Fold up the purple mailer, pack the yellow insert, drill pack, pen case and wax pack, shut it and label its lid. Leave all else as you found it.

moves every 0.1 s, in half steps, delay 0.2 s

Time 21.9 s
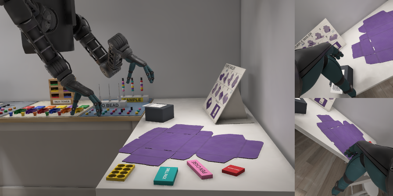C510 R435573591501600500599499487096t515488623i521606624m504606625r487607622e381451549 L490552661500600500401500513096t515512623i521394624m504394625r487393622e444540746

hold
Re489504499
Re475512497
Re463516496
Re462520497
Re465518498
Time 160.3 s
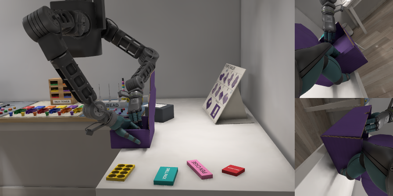C510 R488601569574565480516511598004t512537623i521556624m505556624r488556621e412485542 L483602626510599490507509599022t515474624i521437625m504437625r487438622e502528739

L501500504500498497500t500498500i500501500
L502500503502498493500
L505500503503498488500
L506498501504498479500
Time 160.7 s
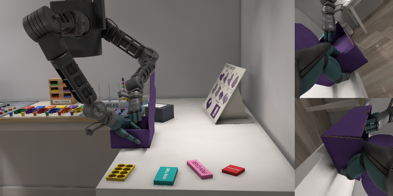C510 R488601569574565480516511598004t512537623i521556624m505556624r488556621e412485542 L484602626511599490507509599020t515471624i521436625m504436625r487436622e501528739

L507498502506498469500
L507498499507498464500
L510498500508498463500
L511498501508498463500
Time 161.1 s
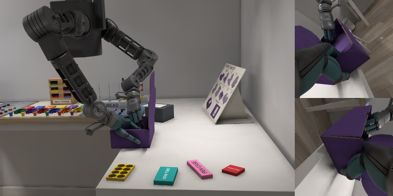C510 R488601569574565480516511598004t512537623i521556624m505556624r488556621e412485542 L486602626528596494507505600019t515470624i521436625m504436625r487436622e500530738

L513498500508498463500
L511500501508498463500
L511500501508498463500
L511500501508498463500e478518476
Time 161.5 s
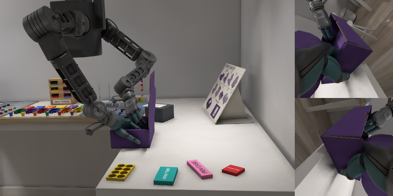C510 R488601569574565480516511598004t512537623i521556624m505556624r488556621e412485542 L489601626548588498506499600019t515470624i521436625m504436625r487436622e497532733

L510500500507498464500e469528484
L508502501506498469500e468532492
L507500502504500479500e473524496
L504502502503500488500
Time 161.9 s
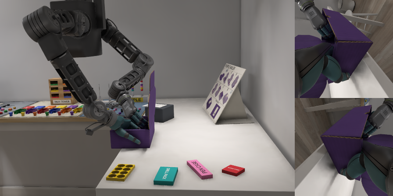C510 R488601569574565480516511598004t512537623i521556624m505556624r488556621e412485542 L493600625571570504503492600019t515470624i521436625m504436625r487436622e493536728

L502504503502498493500
hold
hold
Lt500501500i500504500m500504500r500505500
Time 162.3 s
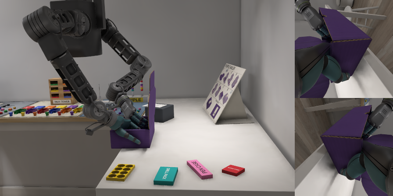C510 R488601569574565480516511598004t512537623i521556624m505556624r488556621e412485542 L493599625576565505502490599020t515471624i521436625m504436625r487436622e490539728

hold
Li500504500m500504500r500505500
Li500504500m500504500r500505500
Li500504500m500504500r500505500
Li500504500m500505500r500505500
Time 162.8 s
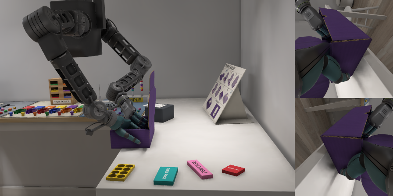C510 R488601569574565480516511598004t512537623i521556624m505556624r488556621e412485542 L493599625576565505502490599017t515472624i521440625m504440625r487440622e490539728

Li500505500m500505500r500505500
Li500505500m500505500
Li500505500m500502500r500501500
Lt501487497i499505497m500502498r501503499
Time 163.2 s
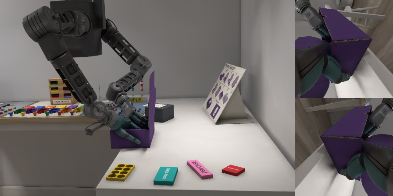C510 R488601569574565480516511598004t512537623i521556624m505556624r488556621e412485542 L493599625576565505502490599012t515472624i521445625m504445625r487446622e490539728

Lt503474491i499511494m500505496r501504498
Lt504466486i499517491m501509495r501506497
Lt504470487i499518491m501509495r501506497
hold
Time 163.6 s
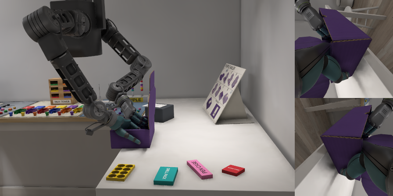C510 R488601569574565480516511598004t512537623i521556624m505556624r488556621e412485542 L493599625576565504503490599005t515467623i521447625m504447625r488448622e490539728

hold
Le491510502
L500506503e485516504
L501510502e481520505
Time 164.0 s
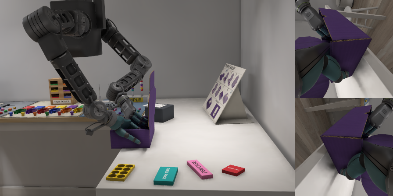C510 R488601569574565480516511598004t512537623i521556624m505556624r488556621e412485542 L493599625576565504503490599004t515466623i519447624m505447624r488448622e490539728

L501514502e481518505
L502520503e480518503
L502526503e478518502
L502528503t505470486i500516492m500508496r501504498e477520503
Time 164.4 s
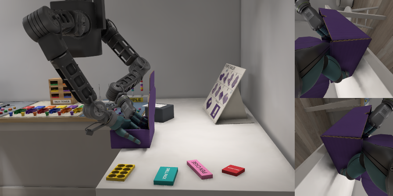C510 R488601569574565480516511598004t512537623i521556624m505556624r488556621e412485542 L494599625576565504503490599004t515467623i519448624m505448624r488448622e488541729

L504530505e476520502
Le480516498
L504530505
Li494513493m500506497
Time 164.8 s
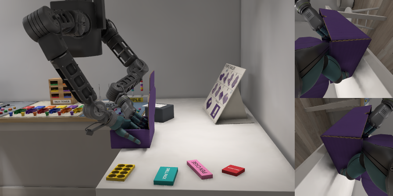C510 R488601569574565480516511598004t512537623i521556624m505556624r488556621e412485542 L493600625576565503504491600004t514468623i525449624m505449623r488449621e485544731

hold
hold
R496510501 L501516504
R496502501 L500506503
R496496501 L497500502
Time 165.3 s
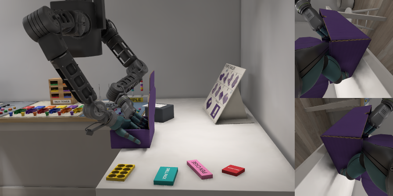C510 R488601569574565480516511598004t512537623i521556624m505556624r488556621e412485542 L493600625576565503504491600004t513468623i523449624m504449623r488449621e484545732

R498494501 L500498503
R510494502500502497500 L514498502500500497500t505470487i496517492m500508496r500504498
R524498504500506497500 L535498502502502499500
R542500510500510500500 L561500505502506499500
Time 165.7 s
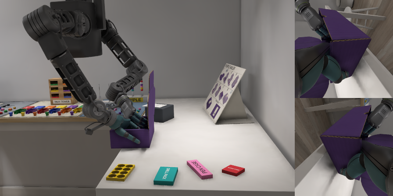C510 R488600569574564480516511598004t513538623i521557624m505557624r488556621e412484541 L493600625576565504503490599004t514466623i523448624m504448624r488448621e484545731

R550502514500512500500 L575502507502508499500
R558502515500514500500 L583504508502510499500e537470521
R559502517499514498500 L583502508500510500500e537468517
R561500515500514500500t504529486i499485494m500492496 L583504508500510500500e535466515
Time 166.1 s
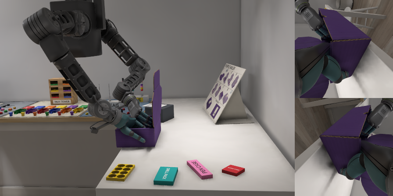C510 R495600570573564477521511597004t513538623i521557624m505557624r488556621e412487542 L503599626577564500508490599004t514467623i523448625m503448624r488448621e489542735

R561502515500514500500 L583504508500510500500t502470487
R561502515500514500500 L582504506502510499500
R560502514499514498500 L580504507502510499500
R556504512500514500500t501529486 L575502507500510500500
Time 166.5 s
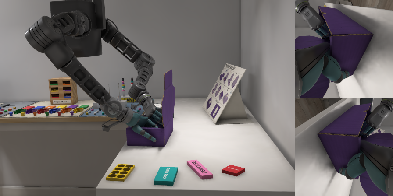C510 R506600572571564471530511595004t515538623i522557624m505557624r488556621e414495542 L520599628576564493517490598004t515467623i523448624m503448624r488449621e496535739

R553504512500514500500 L571504505500510500500
R546504509500512500500 L562504504502508499500
R538504506497510500500 L550504501502506499500t501470487
R522504502497508500500 L531506501
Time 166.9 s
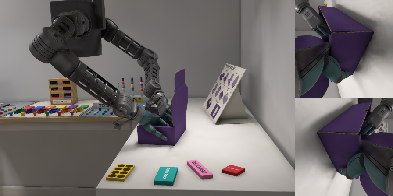C510 R517599575569564465537510592004t514538623i522556624m505557624r488556621e415503544 L535599629576564487525491596004t515467623i523448624m503448624r488449621e501529741

L516512500500500500500
R503504500 L504516502
L497522502
Rt500529486i497485493r501496498 L497524502
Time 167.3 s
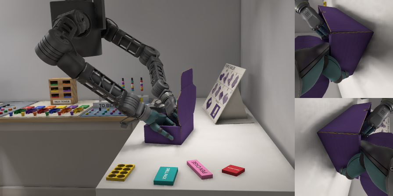C510 R523599576567564463540511591004t514538623i523557624m505557624r488556621e420505545 L542599629575564484528491596004t514467623i523448624m503448624r488449621e503526740

Lt505469486i497516492
hold
hold
hold
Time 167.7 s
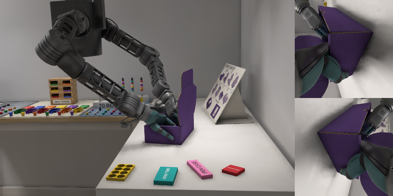C510 R523600576567564463540511591004t514538623i520557624m504557624r488556621e420505545 L542600629575564484528491595004t513467623i522449624m503448624r488449621e503526740

Rt500521492i501489496m500495498r500498499
Rt500506498i500497499m500498499r500499500
Rt500499500i500501500m500501500r500501500
R500502500t500497500i499503500m500503500r500503500
Rt500494500i499505500m500505500r500505500
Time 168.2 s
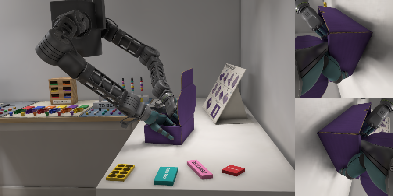C510 R523600576567564463540511591005t513537623i520557624m504557624r488557621e420505545 L542600629575564484529491595004t512467623i520448624m503448624r488449621e503526740

Rt501487500i500514500m500513500r500511500
Rt501486501i501513501m500510501r500511500
Rt502488501i502506501
Rt501492501m500502501r500504501
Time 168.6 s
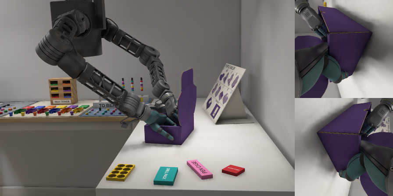C510 R523600576567564462541511591019t514530623i519564624m504564624r488563621e420505545 L542600629575564484529491595004t512467623i520448624m503448624r488449621e503526740

Rt501496500
Rt501499500
Rt501501500
Rt500502500
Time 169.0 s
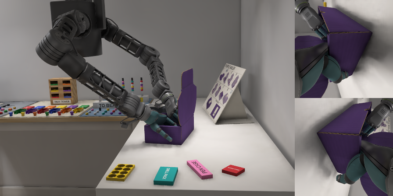C510 R523600576567564462541511590038t515517624i521570625m504571625r488571622e420505545 L542600629575564484529491595004t512467623i520448624m503448624r488449621e503526739

Rt500503500
Rt500504500
Rt500504500
Rt499504500
R496500501501500502500
R494496502502500503500
R488486504508500507500
R481476505513498513500t500501500
